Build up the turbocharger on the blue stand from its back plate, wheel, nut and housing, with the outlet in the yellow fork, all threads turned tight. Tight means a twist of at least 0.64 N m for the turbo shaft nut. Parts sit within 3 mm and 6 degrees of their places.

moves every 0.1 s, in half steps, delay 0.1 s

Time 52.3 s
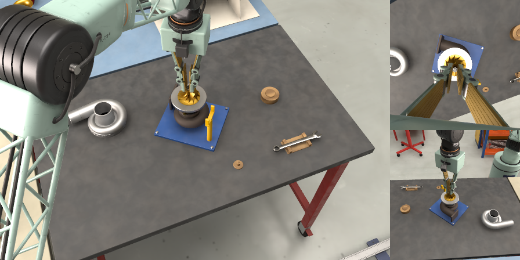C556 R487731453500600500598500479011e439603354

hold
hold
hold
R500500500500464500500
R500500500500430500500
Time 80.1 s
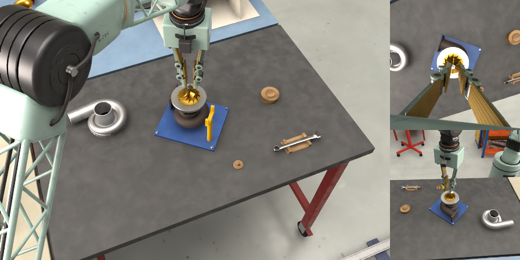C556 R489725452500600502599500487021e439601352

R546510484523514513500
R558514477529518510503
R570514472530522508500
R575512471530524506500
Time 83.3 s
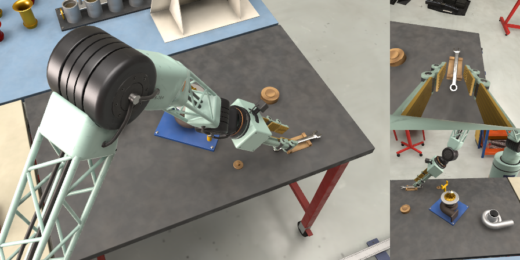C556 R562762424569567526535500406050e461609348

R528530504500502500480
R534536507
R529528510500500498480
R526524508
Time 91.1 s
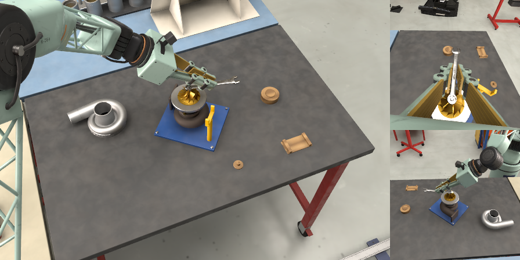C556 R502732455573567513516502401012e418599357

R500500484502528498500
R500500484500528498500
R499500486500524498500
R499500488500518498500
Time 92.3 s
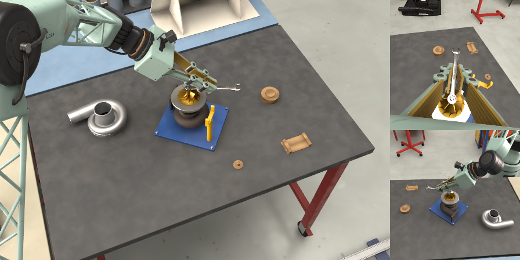C556 R502732453574567502500503400012e418602361

R500488500
R500484500
R500484500
R500488500
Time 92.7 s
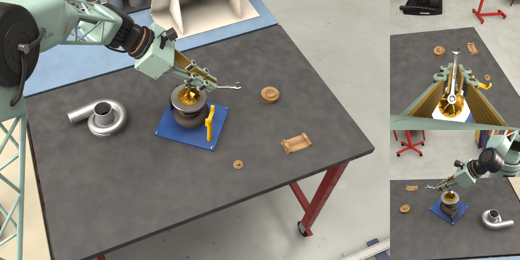C556 R502730453573568502501503400012e418601360

hold
R500500500500498498500
R500500500
hold
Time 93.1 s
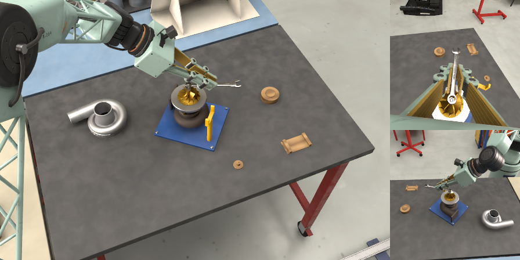C556 R502729453574568503501502400012e417601359

R504498499
R519488494500498500500
R540480485500496500500
R570490472502492502500
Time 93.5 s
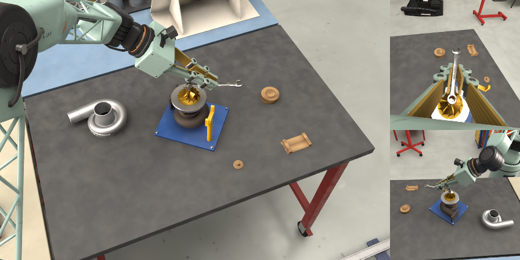C556 R504728453574567503502502400012e418600358

R592506463502490502500
R603512458502488500500
R601506459500488498500
R600502459500488498500
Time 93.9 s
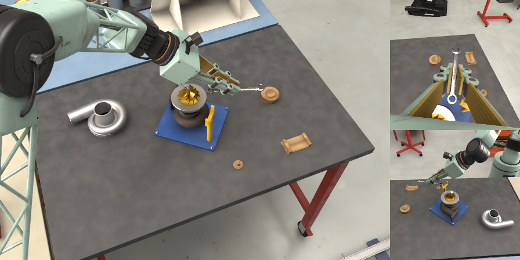C556 R525728445573568509510503401012e430597350

R601504459502488500500
R601514459502488500500
R598528460502486498500
R588548464502486498500
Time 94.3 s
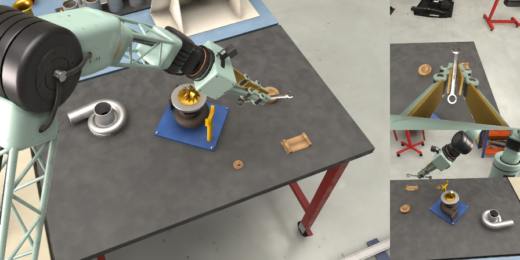C556 R544729437572568514517503402012e439597345

R578564466502486498500
R568582473502486498500
R556592477502488498500
R549594481500488498500
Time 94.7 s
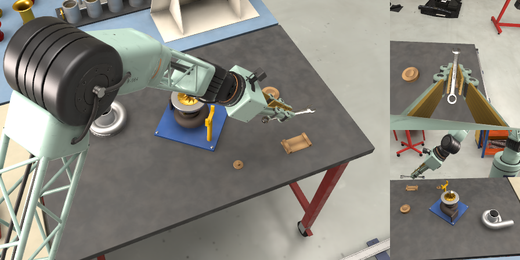C556 R561742431571567522527503404012e452602344

R543594482500488498500
R532582487502492500500
R521566491502494500500
R507550496
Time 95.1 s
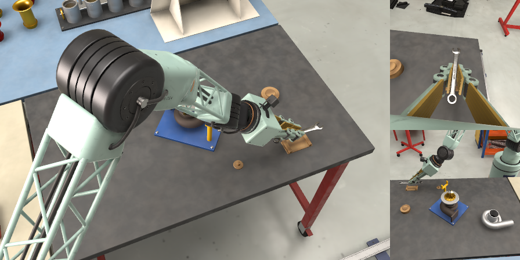C556 R570761427570566527534503406012e465612349

R502540498
R498528500
R498520498
R500512500
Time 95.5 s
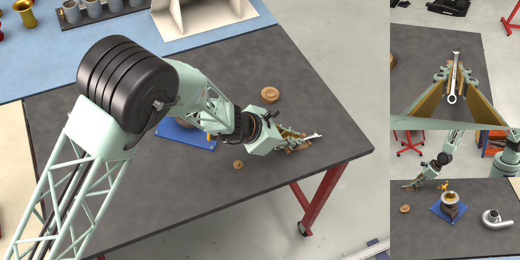C556 R572770426570566528535503406012e469617352

R500504500
hold
hold
R500500500500502500516
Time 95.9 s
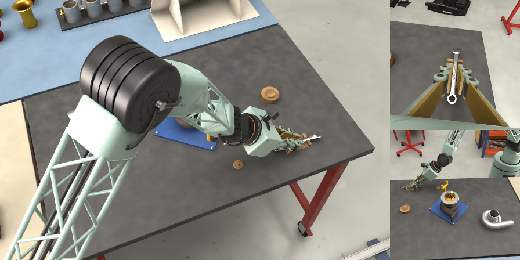C556 R571771426569566528535503406012e470617352

hold
hold
hold
hold
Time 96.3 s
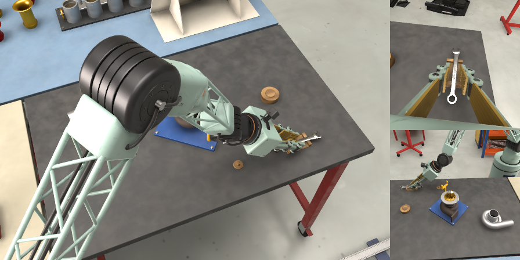C556 R571771426570566527534503406028e470618353

hold
hold
R491470496
R478440495500496500503
R460420497498488500500
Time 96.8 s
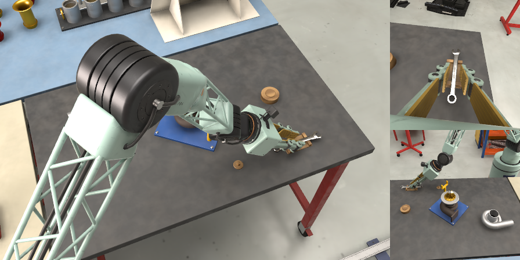C556 R570767426570566528535503406028e469616352

R448424504497480503507
R434422509495470503500
R427420512492462502504
R423424513490458500500
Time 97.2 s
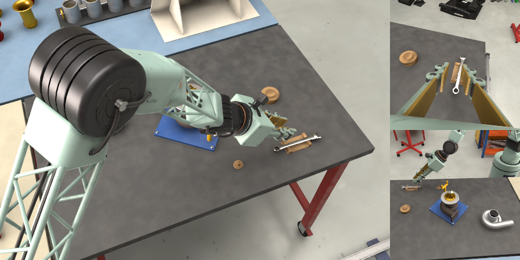C556 R558750427564567537550500414038e459603341

R419424514488458501505
R417426514485458499500
R414430517484458500505
R408438519483456498500
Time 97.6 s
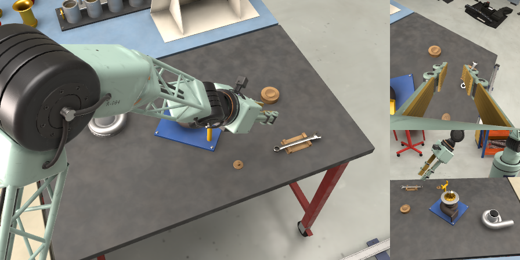C556 R541735429553570548573491433046e447590328

R408446519483456498504
R421462515485462499500
R436474516490470500500
R444480517492472500500
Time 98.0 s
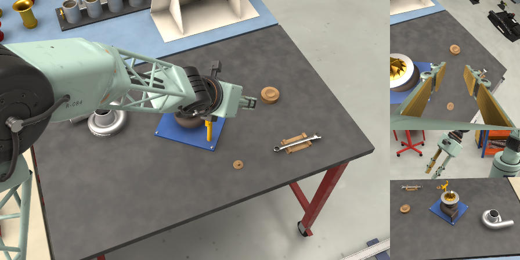C556 R523725432541574553588482457052e437583319

R442478515492472500504
R423480515489464498500
R400484520485454497505
R390490521483450498500
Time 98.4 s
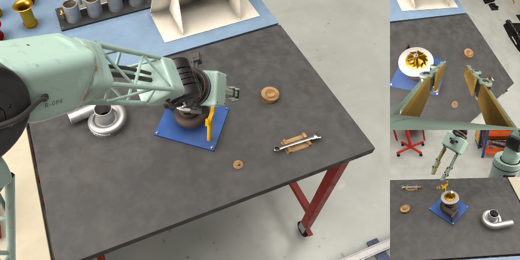C556 R508722435531577555595477480059e432580315

R390496521481450498504
R388500521481450496500
R387500519478448493505
R389502519475448491500
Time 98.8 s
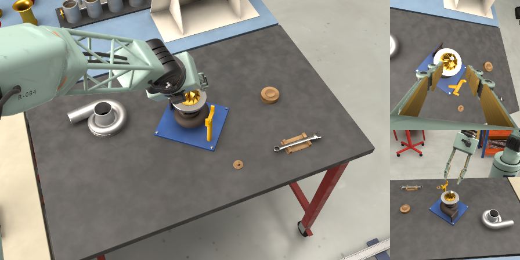C556 R485721439516584552594471518068e425578314

R390506521473450490504
R389510519470450486500
R389514519469448482505
R391520518469448480500
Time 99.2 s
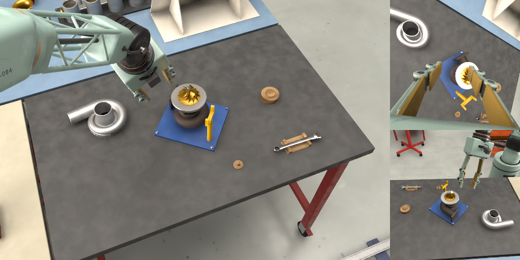C556 R461722443509592539577469556076e418578318

R393528518467450479504
R396536519466452477500
R398542519467454472505
R403548517469456470500
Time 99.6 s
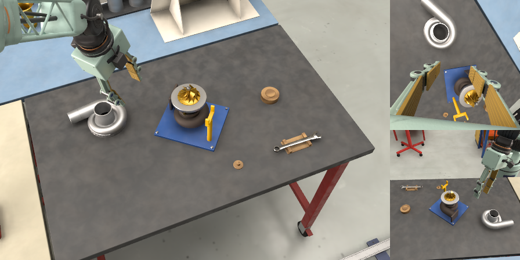C556 R436729446518597518541476588086e405583333

R407554517470458468504
R411556516470458466500
R413554513472458465500
R427546514477464468500
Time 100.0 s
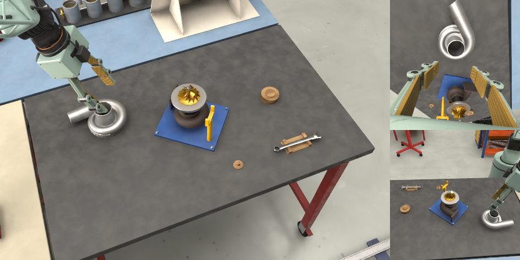C556 R419739449535593506511489599090e394590346

R445536510482474473500
R468520505490484484500
R486508501497494495503
R500500498500500502503
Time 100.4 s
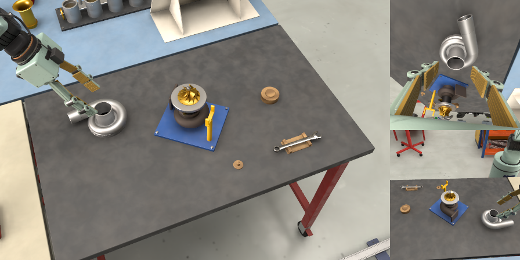C556 R409745451550586503492500600090e380598357

R500502502501500504503
hold
hold
hold
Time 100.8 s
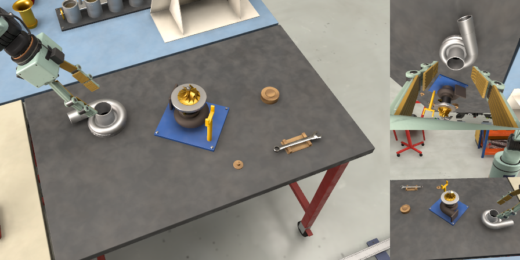C556 R409745451549587504492500600093e380598357

R512520499500502500490
R523540501500502500485
R526550505500502500500
R521542501502502500497
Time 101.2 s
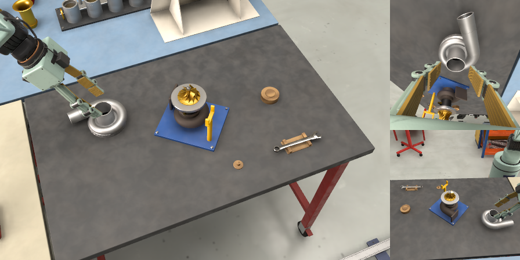C556 R412751451549587503494500600078e381599359

R519536502
R518530500
R511518502
hold
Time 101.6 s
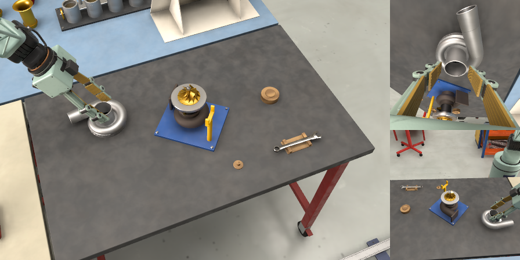C556 R416758452549587503495500600075e383603364

hold
hold
R500500500500500500473
hold
hold
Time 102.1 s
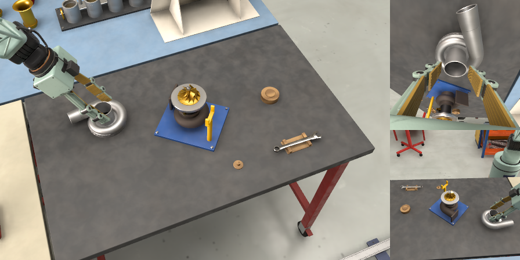C556 R416758452549587503494499600075e383603364

hold
hold
hold
hold
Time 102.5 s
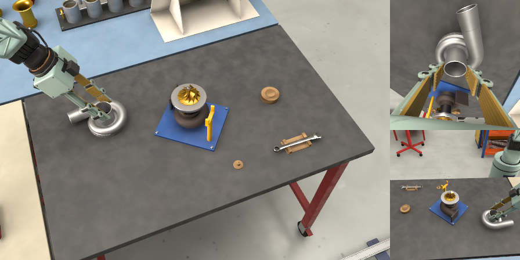C556 R416758452549587503494499600059e383603364

hold
R502468500500496500500
R504436499500492500500
R510416500500480500500
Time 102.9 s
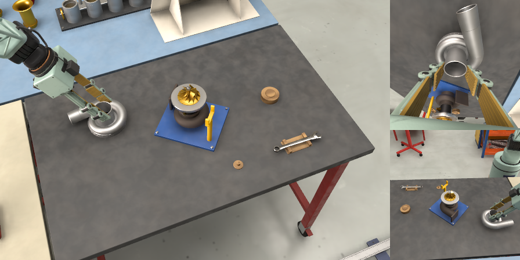C556 R417757452550587503493500600058e383602363

R519416502502468500500
R522424499502464500500
R520432498502462500500
R522440499500464500500
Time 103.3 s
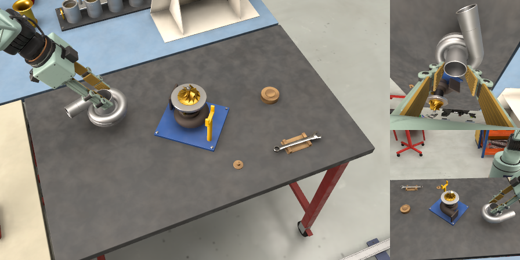C556 R420739452546587516469499595058e388590346

R523440501500464498500
R521438501500464498500
R522438499502464498500
R522440499502464500500
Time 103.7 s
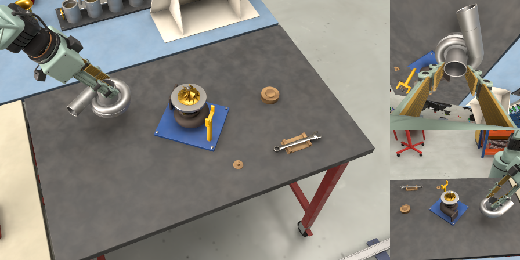C556 R425729452541587526446500584058e392584336

R526446498500462500500
R529448500500462500500
R529450502502464500500
R531456499502466500500
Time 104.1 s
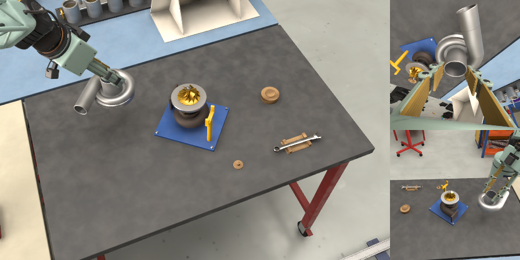C556 R431717452530587538422500562058e399577321

R531462499502468498500
R531468499502470498500
R530472497502472498500
R533474499502472500500
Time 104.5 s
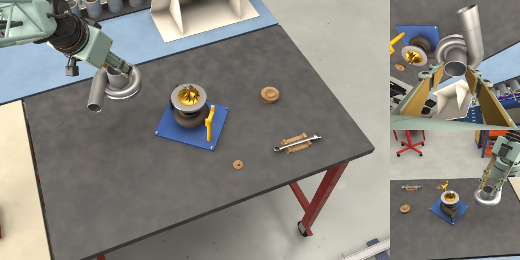C556 R436711452521587544410500544058e402576316

R535478500500474500500
R537480500500474498500
R537484500502474498500
R538488498502472500500
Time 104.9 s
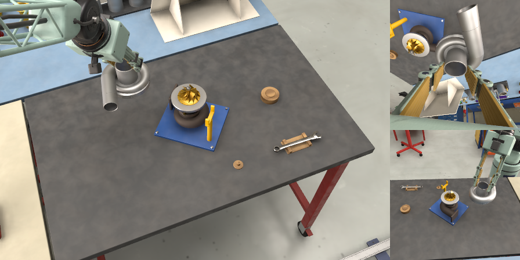C556 R444707453511588547403500524058e407575313

R540490497502472500500
R547492500500470500500
R553494498502466498500
R558496501502464498500
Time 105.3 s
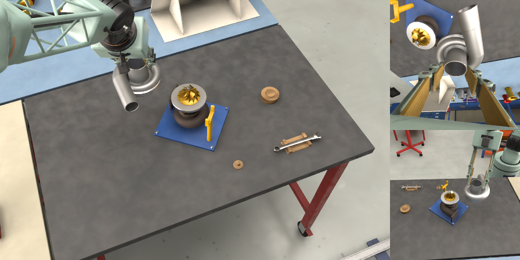C556 R452706453500587549400499502058e414576314

R559498499502464500500
R561500499502464500500
R561500499502464498500
R559502499502464498500
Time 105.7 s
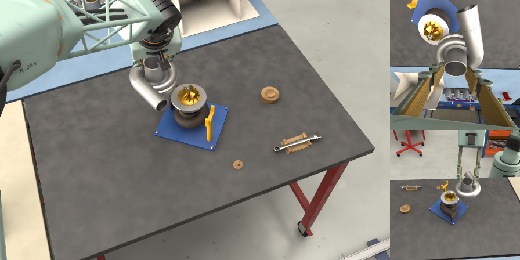C556 R465706453486587547404499473058e425581320

R559506499502464498500
R560508501502462500500
R560510501502462500500
R555510500502468500500
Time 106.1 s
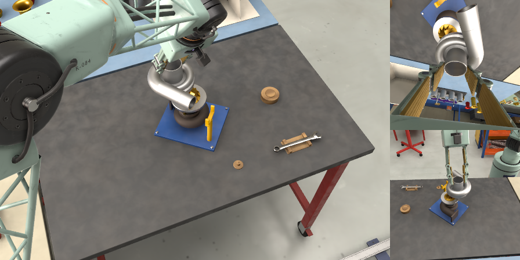C556 R477708453473587541416500446058e439588328

R543508499502476500500
R526504498502484500500
hold
hold
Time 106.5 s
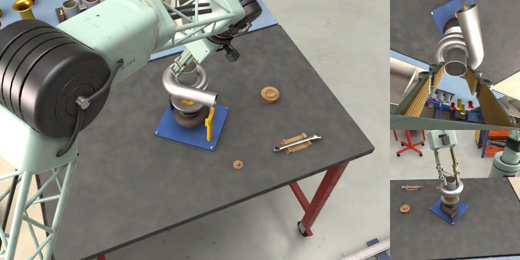C556 R487710453465587535428499430058e449595335

R500492498
hold
R502494498498498502500
R502498498
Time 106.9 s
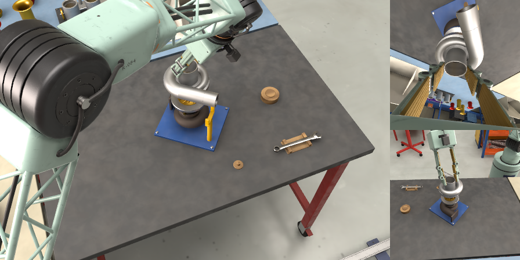C556 R487710453466587535428500430058e449595335

R502512500
R500530500
R502544500
R502544498
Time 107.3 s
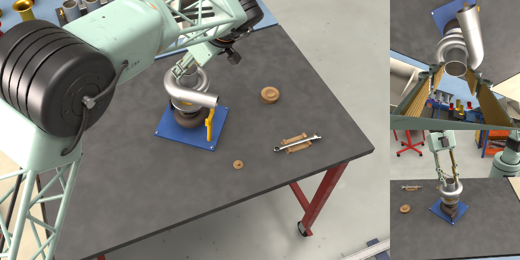C556 R487715453465587535429500430058e451597337

R502538498
R500530498
R500522498
R500514498
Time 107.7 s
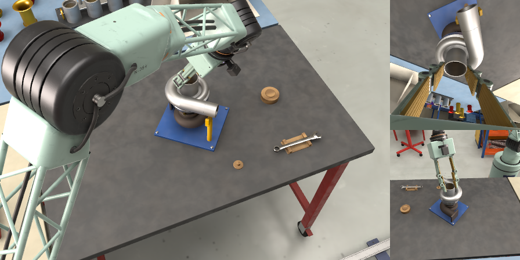C556 R487724453465587535429500430058e452598339

R500510498
R502510498
R502506498
hold
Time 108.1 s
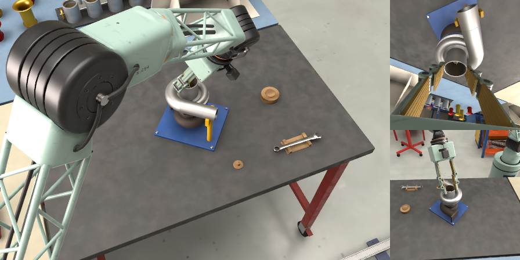C556 R487728453465587535429500430058e453599340

hold
hold
R502494498
hold
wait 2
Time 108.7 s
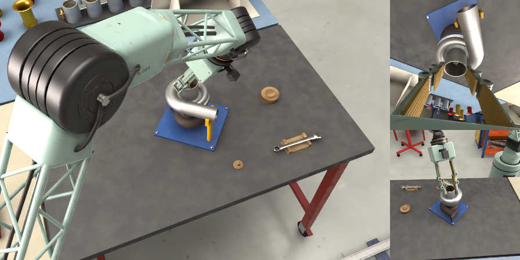C556 R487728453465587535429500430058e453600340

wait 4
R500502500500500500516
R500502500498500500500
hold
hold
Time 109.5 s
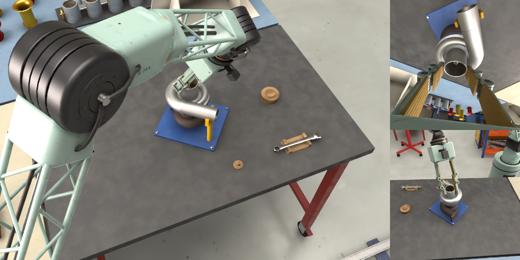C556 R487728453464587535429499430068e453600340

hold
hold
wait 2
R503476497
R508450492
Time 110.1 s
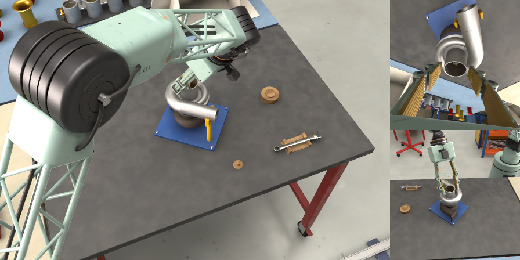C556 R487728453464587534429499430075e453600341

R513426485
R517416484500500500505
R517408484
R516410482500498502518
